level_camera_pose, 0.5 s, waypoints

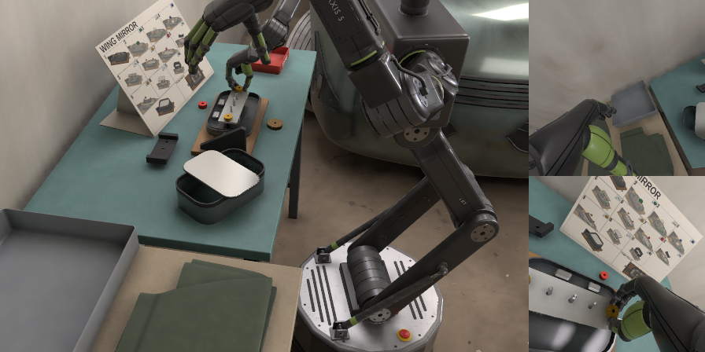R -69 893 1526, 1 100 0, -92 0 40, 16, tips 15 30 124, 24 62 125, 6 59 125, -10 43 56, -22 42 51. L -53 438 835, 0 100 0, 100 0 9, 96, tips 15 12 123, 21 -106 124, 4 -106 125, -13 -107 122, -28 -104 102. Base. Camera 1791, 1 63 77, 100 -1 0
R483723632501600500408500540016t500500500i500500500m500500500r500500500l500500500 L487609459500600500600500509096t500500500i500500500m500500500r500500500l500500500 B500500500

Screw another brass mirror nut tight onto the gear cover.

R483723631501600501488500599001t504521493i498486495m500492496l501499501
